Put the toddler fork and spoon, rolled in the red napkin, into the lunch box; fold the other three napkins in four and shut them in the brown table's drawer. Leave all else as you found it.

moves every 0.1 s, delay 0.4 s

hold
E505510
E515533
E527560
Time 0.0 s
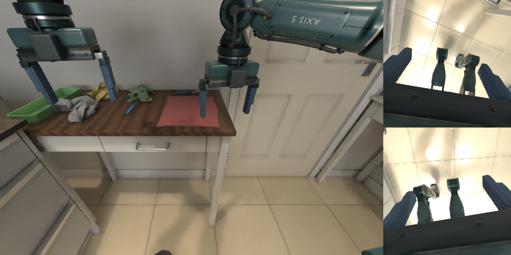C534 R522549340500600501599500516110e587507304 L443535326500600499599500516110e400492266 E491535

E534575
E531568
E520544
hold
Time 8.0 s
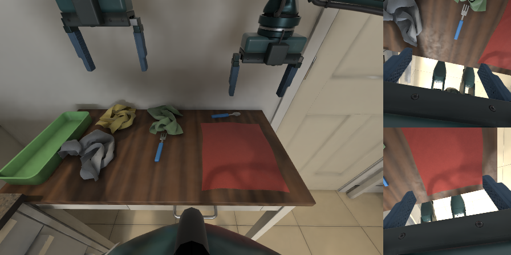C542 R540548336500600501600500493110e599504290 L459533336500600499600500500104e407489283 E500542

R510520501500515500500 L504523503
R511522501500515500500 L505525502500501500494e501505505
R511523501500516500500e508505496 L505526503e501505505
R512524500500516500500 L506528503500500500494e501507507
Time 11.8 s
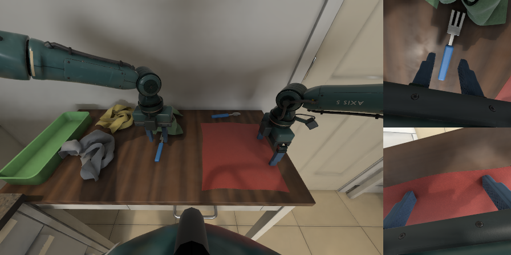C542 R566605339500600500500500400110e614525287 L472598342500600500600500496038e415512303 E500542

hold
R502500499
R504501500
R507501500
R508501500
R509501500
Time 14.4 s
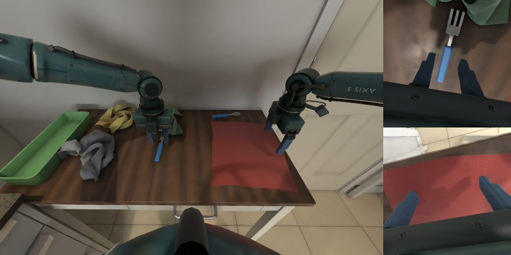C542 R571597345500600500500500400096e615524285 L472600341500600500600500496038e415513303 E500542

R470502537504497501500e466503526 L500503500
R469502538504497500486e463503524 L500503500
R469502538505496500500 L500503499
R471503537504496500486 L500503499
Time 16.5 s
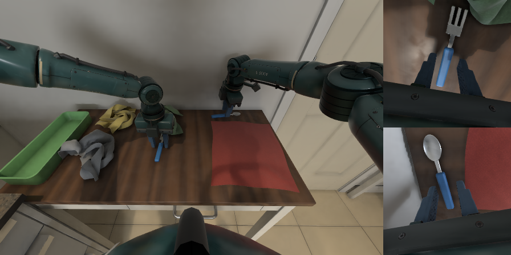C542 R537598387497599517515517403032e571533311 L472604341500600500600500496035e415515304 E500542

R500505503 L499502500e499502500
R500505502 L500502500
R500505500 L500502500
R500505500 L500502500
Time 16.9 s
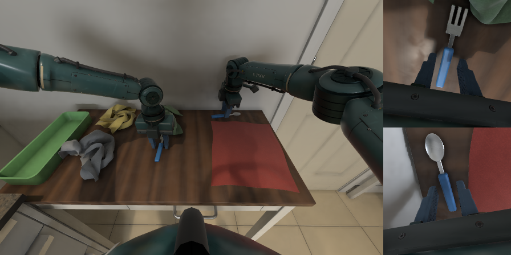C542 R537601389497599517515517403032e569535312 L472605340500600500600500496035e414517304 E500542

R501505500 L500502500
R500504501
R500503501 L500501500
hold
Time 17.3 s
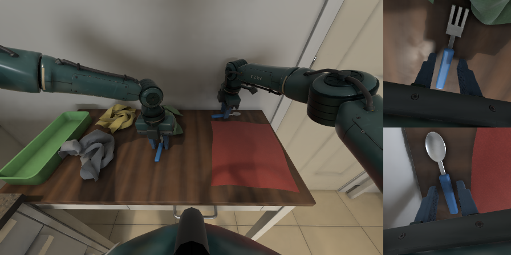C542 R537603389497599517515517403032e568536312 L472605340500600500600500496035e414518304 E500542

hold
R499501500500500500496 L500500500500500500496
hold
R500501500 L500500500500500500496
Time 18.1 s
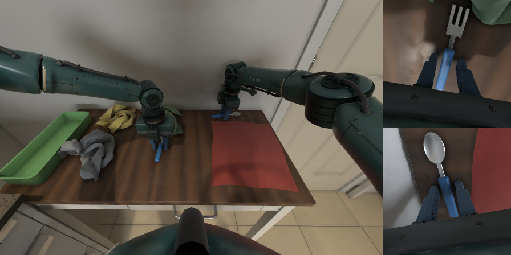C542 R537604390497599517515517403028e567538312 L472606340500600500600500496030e414518305 E500542

R500501500500500500497 L500500500500500500497
hold
R500500500500500500496 L500500500500500500496
hold
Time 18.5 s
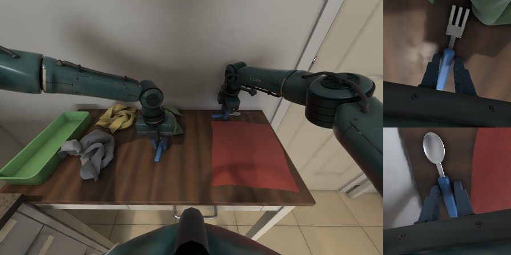C542 R537604390497599517515517403024e567538312 L472606341500600500600500496023e414518305 E500542

R500500501500500500497
hold
hold
R500501500500500500496 L500500500500500500496
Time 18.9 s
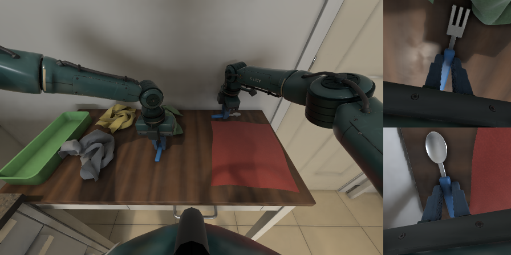C542 R537605389497599517515517403017e567538312 L472606340500600500600500496016e414518305 E500542

hold
L500500500500500500496
hold
hold
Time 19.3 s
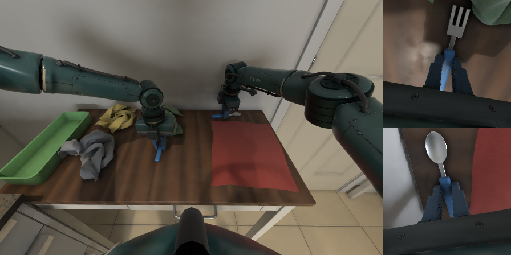C542 R537604390497599517515517403016e567538312 L472606340500600500600500496015e414518305 E500542

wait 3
R500492497 L500491499
R501483493 L500482498
R501477491 L501477498
R501479490500501500500 L501479498
R501486491499508501500 L500485498500497500500
R501493491499514501500 L500492498500494500500
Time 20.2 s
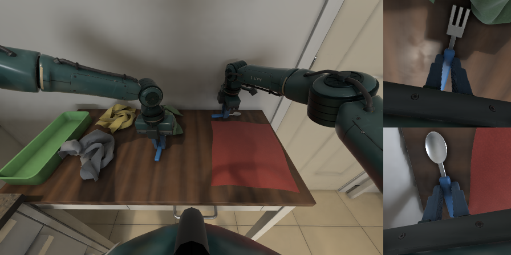C542 R537602389497599517515517403016e568537312 L472603340500600500600500496015e414517304 E500542

R500497491498516501500 L500496499500494500500
R500497490498517501500 L500497499500494500500
R500497490498517501500 L500497499500493500500e502495499
R501497491499517501500 L500497499500493500500
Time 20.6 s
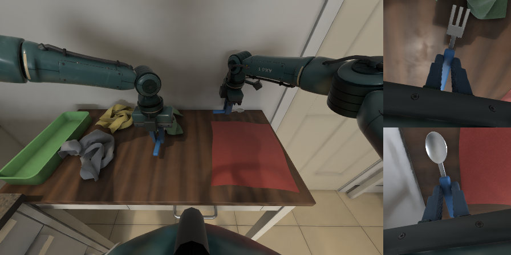C542 R537595385498599516507517402016e574530311 L472596339500600500600500499015e412514302 E500542

R501497491499517501500e503491498 L500497499500494500500
R500498490498517501500 L500497499499494500500
R499497490498517501500 L500498499500493500500
R500498490499517501500 L500498499500493500500
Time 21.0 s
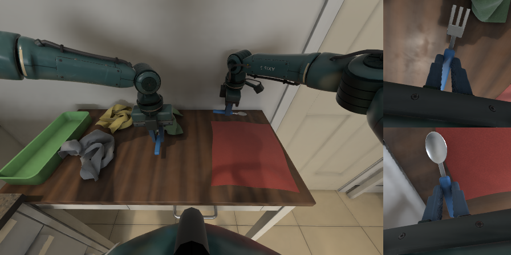C542 R537594380500599514482514403016e576528310 L472594339500600500600500509015e412512302 E500542

R501498491499516501500 L500498499500494500500
R500498491498516502500 L500497500500494500500
R500498490498517502500 L500498499500493500500
R500498490498517501500 L500498499500493500500
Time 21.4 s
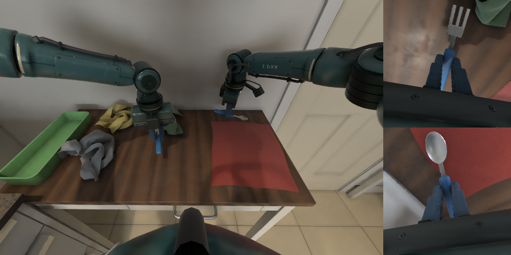C542 R537593376502599512457512410016e577524309 L472593338500600500598500519015e413511301 E500542

R500499490498517501500 L500498499500494500500
R500499490499517501500 L500498500500494500500
R500498490499517501500 L500498499500493500500
R500498491498517501500 L501498499500493500500
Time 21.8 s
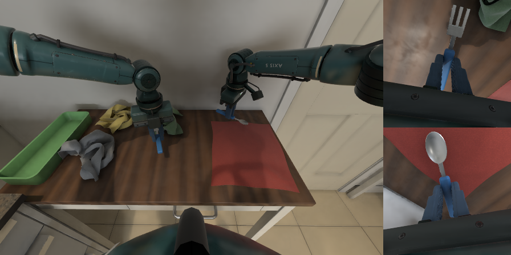C542 R538592372502600509435508424016e579522308 L472592338500600500596500529015e413510301 E500542

R500499491498517501500 L500499499500493500500
R500499490499516501500 L500499500500494500500e501495498
R500499490499516501500e503493497 L500498499500494499500
R500499490498517501500e502493497 L501498499500494500500
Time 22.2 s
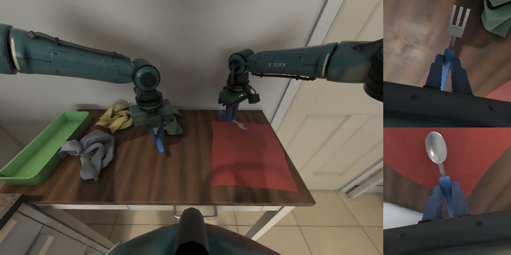C542 R537591367503600506418506443016e581520307 L472591338500600500592500538015e413509300 E500542

R499499490498517501500 L500499499500493500500
R500499491498517501500 L500499499500493500500
R500499491498517501500 L500499499500493500500
R500500490499517501500 L500499499500494500500
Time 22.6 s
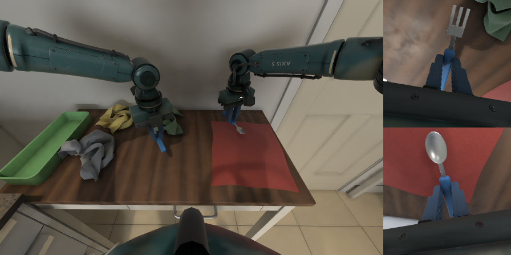C542 R537591363502600503406503466016e583518305 L472591338500600500588500547015e413508300 E500542

R500500491500517501500 L500499499500493500500
R500500491500516500500 L500499499500492500500
R499502491500516500500 L500499499500492500500
R499503490500517500500 L500500499500493500500
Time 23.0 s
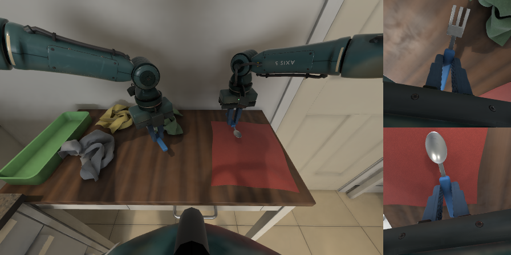C542 R537591359501600500400501491016e584517304 L472590337500600500583500556015e413507300 E500542

R500502490500517500500 L500500499500493500500
R500502490500517500500 L500499499500492500500
R500503489499517500500 L500499499500492500500
R499503489499517500500 L500499499500492500500
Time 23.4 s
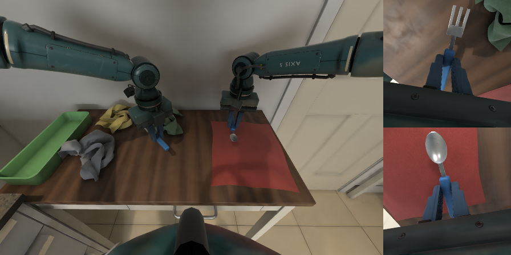C542 R537591355500600500401500517016e586515303 L472590337500600500576500565015e413506299 E500542

R499503490500517500500e506502498 L500499499500492500500
R499503490500517500500 L500499499500492500500
R499504489500517500500 L500500499500492500500
R499504489500517500500 L500500499500492499500
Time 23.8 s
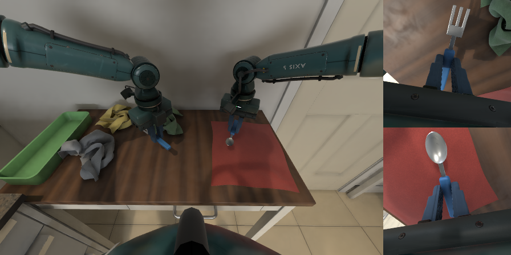C542 R537592350500600500409500542016e588513301 L472590336500600500568501573015e414506299 E500542

R500503490500517500500 L500500499500492499500e497503500
R500504490500517500500e505501498 L500499499500492500500
R499504490500517500500e507506499 L500500499500492500500e498502501
R499504490500516500500e505504499 L500499499500492500500
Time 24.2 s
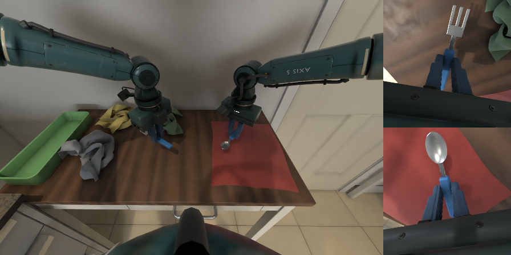C542 R537594346500600500423500564016e590513300 L472590336500600500558500581015e414505299 E500542

R500503491500516500500 L500500499500493500500
R500503491500517499500 L500499499500493500500
R499503492500517500500 L500499499500492500500
R499504492500517500500 L500500499500492500500
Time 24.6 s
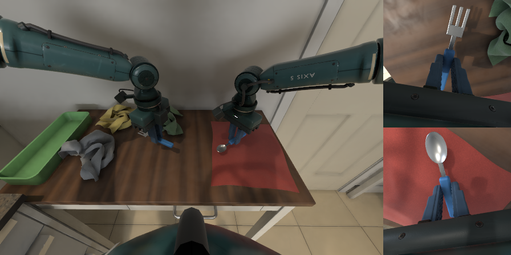C542 R536596341500600500442500582016e592513299 L472590335500600500548500588015e413506299 E500542

R500503493500517500500 L500500499500492500500
R499502493500517500500 L500500499500492500500
R499502494500517500500 L500500499500492500500
R500502495500517500500 L500500500500492500500
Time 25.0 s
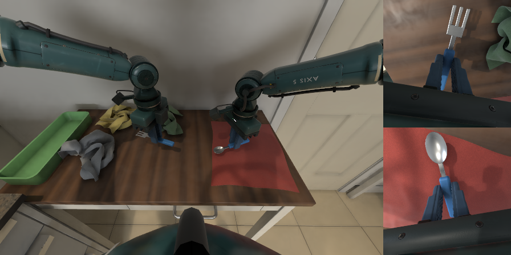C542 R536597338500600500465500594016e593512299 L472589335500600500537500593015e413505298 E500542

R500502496500517500500 L500499500500492500500
R500501496500515500500 L500499500500493500500
R499501498500509500500 L500500500500496500500
L500500500
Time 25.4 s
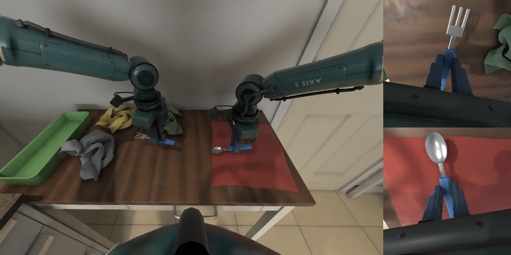C542 R536598335500600500490500600016e593511298 L472589335500600500526500597015e413504298 E500542

R500500500
hold
hold
B498495500
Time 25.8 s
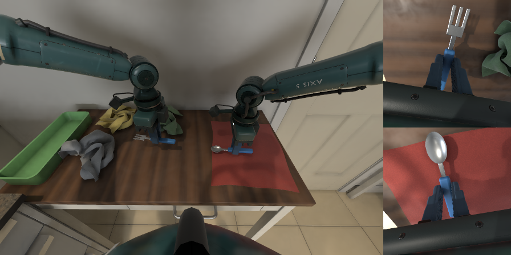C542 R536599334500600501508499600016e592510298 L472589335500600500517500598015e413504298 E500542

B496488500
R501500500500501500500 B493480500
B491474500
B490470500
B491470501
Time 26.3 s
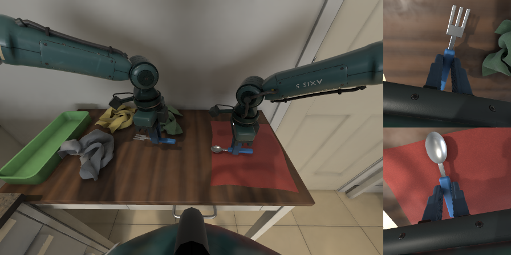C542 R536599333500600500508500600016e592510298 L473589335500600500518500598015e413504298 E500542

B491474501
R500500500 B493479500
B495486500
hold
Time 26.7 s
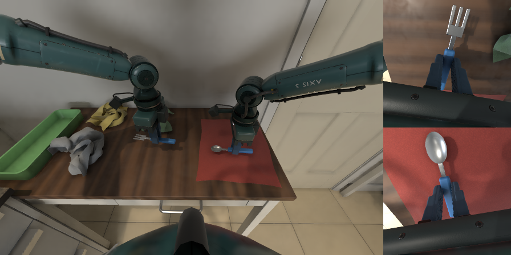C542 R536599334500600500509500600016e590510298 L472589335500600500518500598015e412504299 E500542

hold
hold
R500501500 B500499500
R501504500
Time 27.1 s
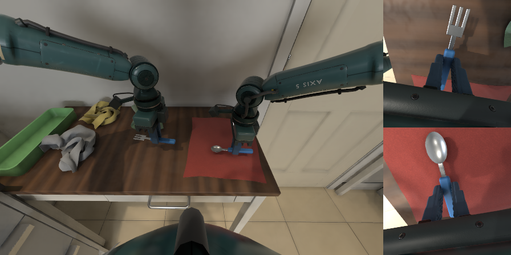C542 R536599333500600500509500600016e592510298 L472589335500600500518500598015e413504298 E500542

R501506501
R500506501
R500505501
R501505500
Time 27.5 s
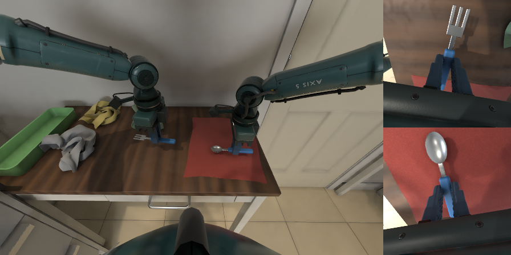C542 R536599333500600500509500600016e592510298 L472589335500600500518500598015e413504298 E500542

R500506500
R500506500
R500505500
R500505500
